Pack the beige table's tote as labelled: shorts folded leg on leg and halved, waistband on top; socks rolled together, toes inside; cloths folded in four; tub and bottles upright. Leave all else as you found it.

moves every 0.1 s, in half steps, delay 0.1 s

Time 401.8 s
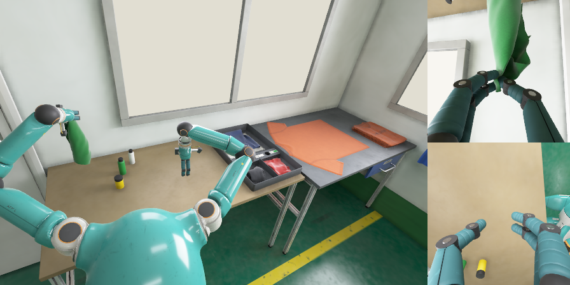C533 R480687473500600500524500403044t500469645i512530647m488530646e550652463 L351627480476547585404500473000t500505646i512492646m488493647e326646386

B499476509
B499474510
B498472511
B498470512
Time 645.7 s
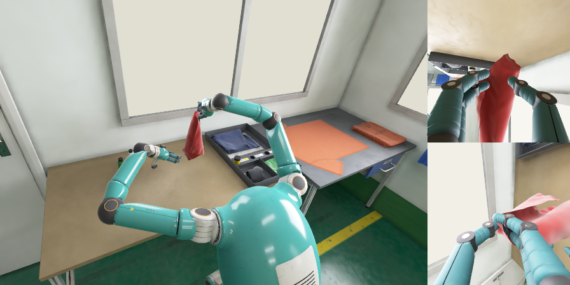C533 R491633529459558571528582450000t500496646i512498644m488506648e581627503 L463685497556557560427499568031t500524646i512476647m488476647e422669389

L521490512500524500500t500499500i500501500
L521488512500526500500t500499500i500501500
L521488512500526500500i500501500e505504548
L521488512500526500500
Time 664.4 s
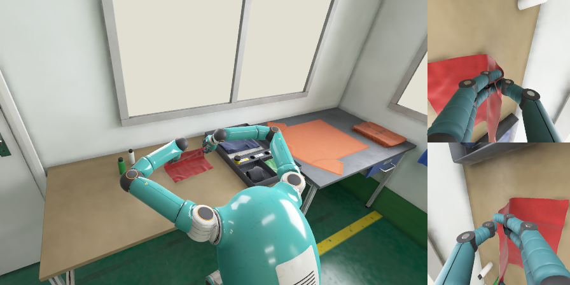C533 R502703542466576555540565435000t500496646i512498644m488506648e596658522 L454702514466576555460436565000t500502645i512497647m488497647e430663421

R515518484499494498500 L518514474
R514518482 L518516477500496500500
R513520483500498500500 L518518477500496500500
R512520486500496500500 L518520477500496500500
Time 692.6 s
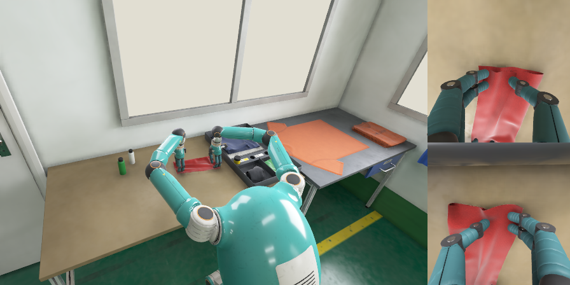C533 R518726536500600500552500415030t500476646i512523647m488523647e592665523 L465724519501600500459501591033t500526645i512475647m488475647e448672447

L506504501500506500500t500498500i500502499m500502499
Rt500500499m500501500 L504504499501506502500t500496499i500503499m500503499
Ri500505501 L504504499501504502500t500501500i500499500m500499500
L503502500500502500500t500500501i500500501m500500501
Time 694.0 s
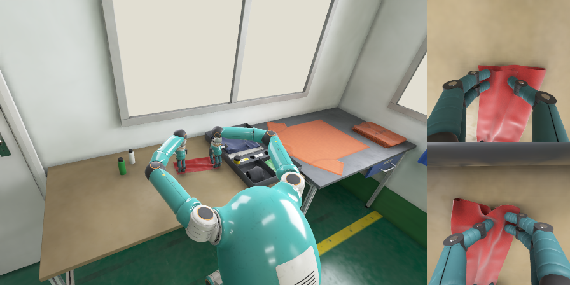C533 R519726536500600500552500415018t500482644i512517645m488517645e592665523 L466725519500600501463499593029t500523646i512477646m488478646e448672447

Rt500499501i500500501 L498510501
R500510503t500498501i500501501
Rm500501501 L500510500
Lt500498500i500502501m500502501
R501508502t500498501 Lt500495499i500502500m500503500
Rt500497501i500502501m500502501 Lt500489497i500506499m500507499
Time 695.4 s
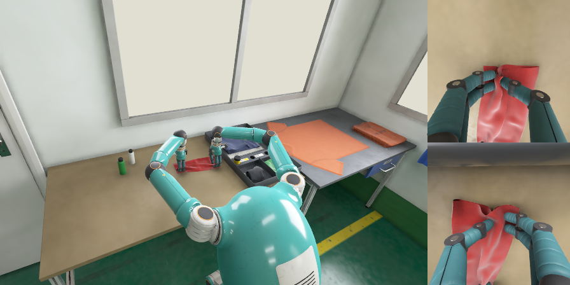C533 R519726536500600500552500415015t500484644i512516645m488516646e592665523 L466726519500600500463500593008t500512643i512486645m488487645e448673447

Rt500506498i500495499m500495499 Lt500504502m500497501
Rt500508497i500493498m500493498 L500510500t500505502i500496502m500496502
Rt500512495i500490497m500490497 Lt500501501i500499501m500499501
Rt500509497i500493498 Lt500498500i500501500m500502500
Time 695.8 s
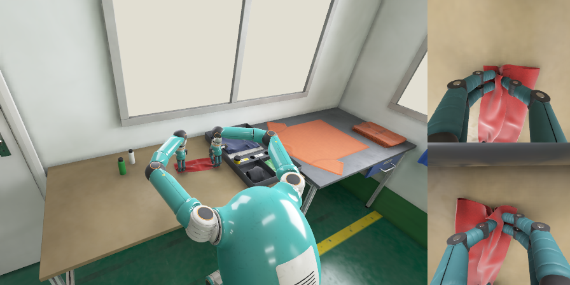C533 R519726536500600500552500415004t500490642i512511644m488512644e592666524 L466726519500600500463500593010t500513644i512486645m488486645e448673447

Rt500506498i500496499m500495499 Lt500496499i500502500m500503500
R498508501t500503500i500499501m500497500
Rt500501500i500500501m500498500 L498510501t500498500m500501500
Rt500499501i500502501m500499501 Lt500500501i500500501
R501510502t500499501i500502501m500500501 Lt500502501i500499501m500499501
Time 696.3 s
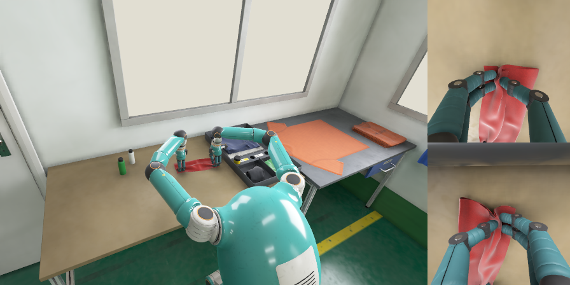C533 R519726536500600500552501415004t500490643i512510644m488511645e592666523 L467726519500600500463500593005t500510643i512488645m488488645e448673447

Rm500499501 Lt500501501i500500501m500500501
Rt500502499i500500501m500498500 Lt500498500i500502500m500502500
Rt500504499i500498500m500496500 Lt500497499i500503499m500503499
Rt500509496i500494498m500492498 Lt500492497i500507498m500507498
R501508502t500513494i500491497m500489496 Lt500488495i500509497m500510497
Rt500518491i500488495m500486494 Lt500485492i500512495m500512495
Ri500488495m500487495 Lt500484492i500512495m500513495
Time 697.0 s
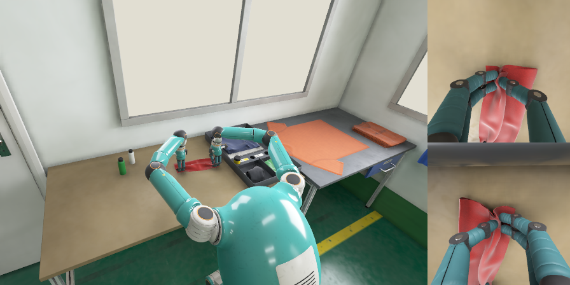C533 R519726536500600500552501415000t500492642i512508644m488507644e592666524 L466726519500600500463500593000t500507643i512491644m488491645e448673447

R500508500t500516492m500488495 L499510498t500483491i500513495m500514494
Ri500487495
R500510500t500517491 Li500513494m500514494
Rm500487494 Lt500483490
Li500513494
Ri500487494
hold
R501508502 L497512500
hold
hold
R500510500 L499510498
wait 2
R500502503 L497504500
R498492504 L497494500
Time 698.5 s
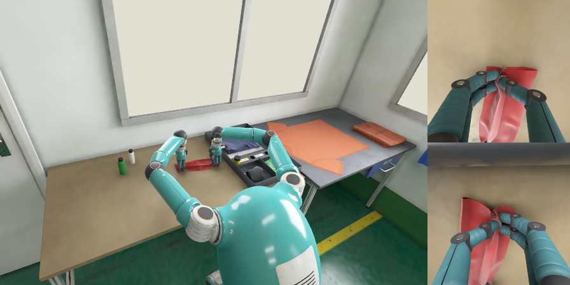C533 R519726536500600501552501415000t500493642i512508644m488507644e592666523 L467726519500600501463500593000t500506643i512492644m488491644e448673447

R495478504497502500500 L497482502499498498500t500483491
R494466505497504500500 L496470501
R492464506500504500500i500487494 L497466500500498500500m500514494
R490464507503502500500 L496466501501496502500i500513494
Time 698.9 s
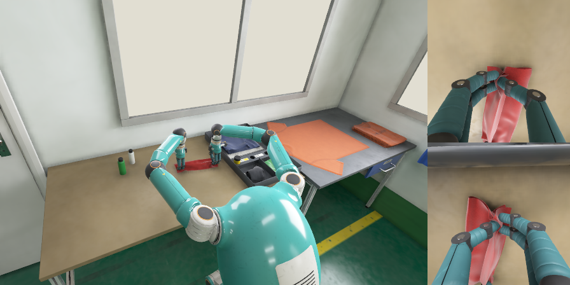C533 R517721537500600499550499414000t500494642i512507644m488507644e590663523 L466721519501600500463500593000t500506642i512492644m488491645e448670447

R489464505504502502500 L493468500504494502500
R488466507505500504500 L492466499505494504500m500515493
R486468508507500502500 L492468499505496504500t500483490
R486468508507500502500 L492468499507496502500
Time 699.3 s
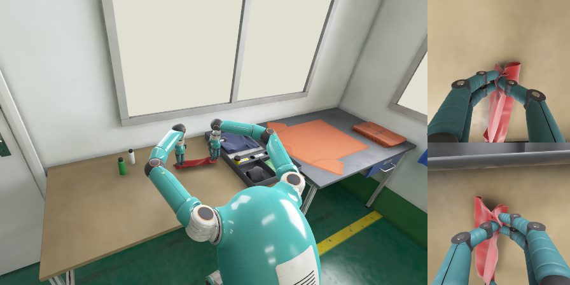C533 R515712539498600503550504413000t500494642i512507644m488507644e588660522 L464713519498600503459496591000t500506643i512492644m488492645e447666445

R483468507505500504500e490482493 L490468497507496502500
R481468509506500505500e487478492 L489468495505496504500
R481470509508500504500 L488470497505494504500
R480472510507500502500 L485472496507494502500
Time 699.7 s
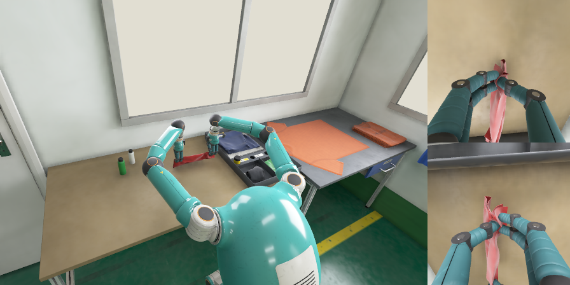C533 R511706541495600507550509414000t500494642i512507644m488507644e586656520 L462707519496600507456492589000t500506643i512492644m488492645e446663443

R477472509505500504500 L484472495507496502500
R477472509505500504500 L485470493505496504500
R477472509505500504500 L485470493505496504500
R478476511505500504500 L484474495505496504500
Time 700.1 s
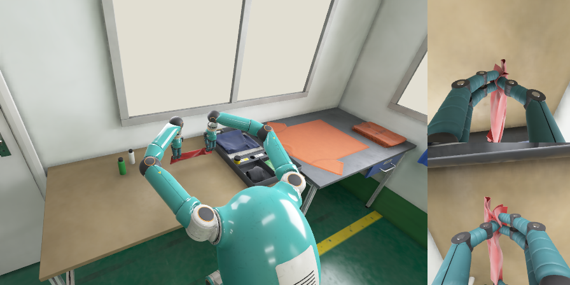C533 R506700543493599511549513414000t500494642i512507644m488507644e581654518 L459700518494599512453486587000t500506643i512492644m488492645e444660440

R483482507505500504500 L486482495504496502500
R489488505 L490488497
hold
R498500501
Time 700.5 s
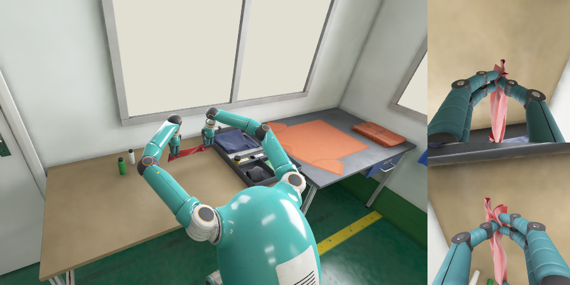C533 R503696545491599514549517414000t500494642i512507644m488507644e579653517 L456696517492599514451484586000t500506643i512492644m488492645e443658438

L500500500501500502500
hold
hold
hold
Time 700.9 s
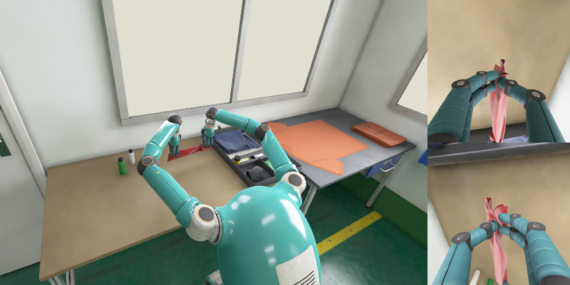C533 R503696545491599514549517414000t500494642i512507644m488507644e579653517 L456696517492599515452483586000t500506643i512492644m488492645e443658438

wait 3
R500506500 L500508500
R500514500 L500516500499500498500
R499524498499500498500 L500522500
R500528497 L502528499499498498500
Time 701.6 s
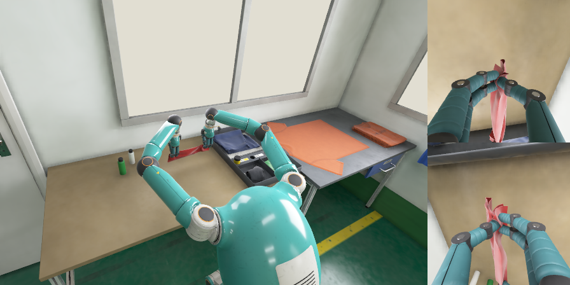C533 R503699544492599514549516414000t500494642i512507644m488507644e579654517 L456699517492599514452484586000t500506643i512492644m488492645e442660438

R502530496499500498500 L502532496497498500500
R502530496 L502530496496500498500
R502530496498500497500e501508502 L504530495
R505530494495502496500e500510503 L504530492495500496500
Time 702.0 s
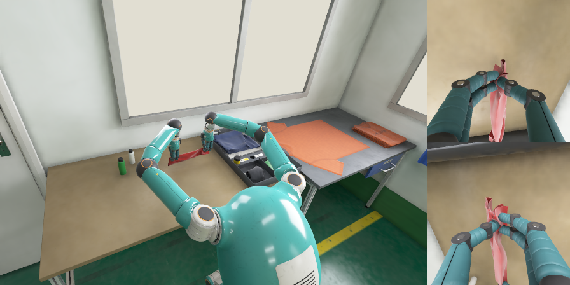C533 R503706544493599512549514414000t500494642i512507644m488507644e579657518 L457706516493599512451486586000t500506643i512492644m488492645e441663438

R506526488492502496500e504510502 L508526487492500496500
R510524483492500496500 L511522485492500496500
R512520479492498496500 L510520480494500495500
R513516478492500496500 L511518477494500495500
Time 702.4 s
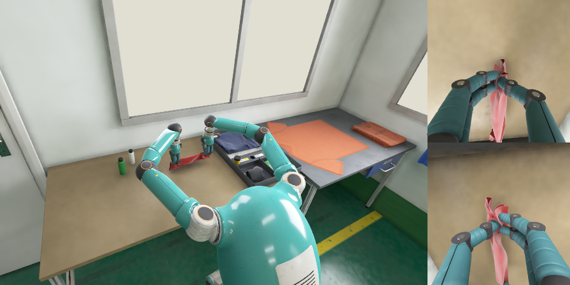C533 R505711540496600507549508413000t500494642i512507644m488507644e580659519 L459711512497600507450492587000t500506643i512492644m488492645e440666437

R513514478492500496500 L513516478492500496500
R513514478491500494500 L515514477491500494500
R513514478490500493500 L515512477490500493500
R514512475490500493500 L512510476488500494500
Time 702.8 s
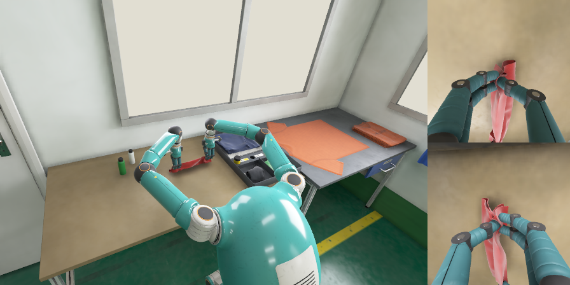C533 R508714535500600500549500413000t500494642i512507644m488507644e581661520 L462715507501600500450500587000t500506643i512492644m488492645e439667436

R514510475491500494500 L514510475489500495500
R515510477491500494500 L515510477491500494500
R515510477488500494500 L515508477490500493500
R515508477487500492500 L515508477487500492500
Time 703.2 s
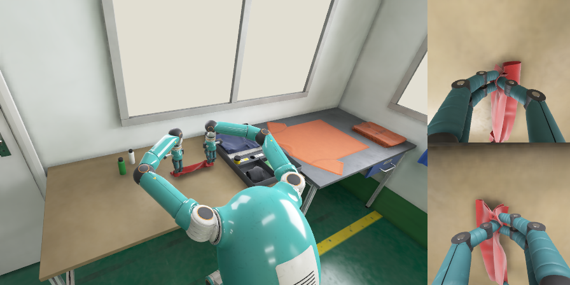C533 R512717529505600492549491413000t500494642i512507644m488507644e582663521 L465717501505600492451509586000t500506643i512492644m488492645e438669436

R514506475487500492500 L514508475487500492500
R512506476487500492500e500500500 L514508475487500492500e497504500
R511504482490500493500 L510504483491500494500e500498500
R507502490495500496500 L506502491493500498500
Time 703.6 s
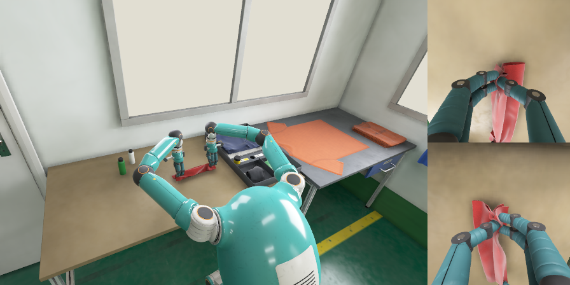C533 R514718524510598484548481415000t500494642i512507644m488507644e582663521 L468718496510598484451519585000t500506643i512492644m488492645e438669436

R502500493497500500500 L504500495496500498500
R502502499
hold
hold
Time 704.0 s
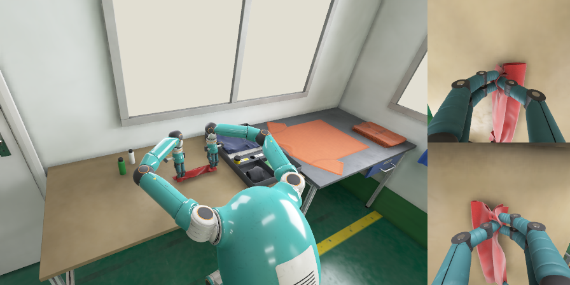C533 R515718523510598482548479415000t500494642i512507644m488507644e582663521 L468718495511598482452521585000t500506643i512492644m488492645e438669436

R498502501 L498504501
R497506502 L497506502501500502500
R497510502501500502500 L498510504
R498514504 L496512505504500502500
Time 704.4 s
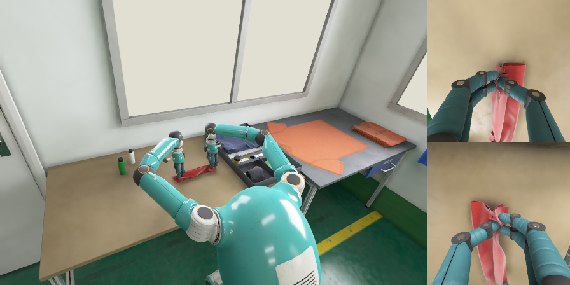C533 R514719523510598482548480415000t500494642i512507644m488507644e582664521 L468719496510598482452521585000t500506643i512492644m488492645e438670436

R498514507503500500500 L496514505504500502500
R496514505504500502500 L496514505504500502500
R496512505508500504500 L496512505508500504500
R498510504509500506500 L498508504510500507500
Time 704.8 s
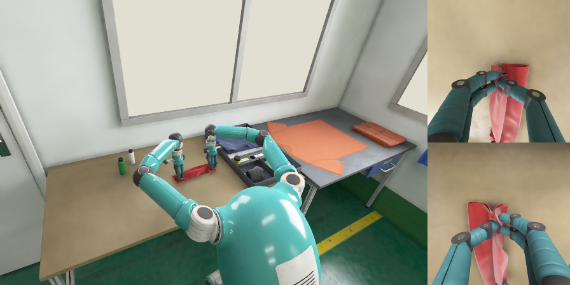C533 R514723525508599487549485414000t500494642i512507644m488507644e583665521 L467723497507599487451515586000t500506643i512492644m488492645e437671435

R498508504512500506500 L497508502510500507500
R500508503513500508500 L497508502513500508500
R500506503514500509500 L498508501513500508500
R500506503513500508500 L498506501513500508500
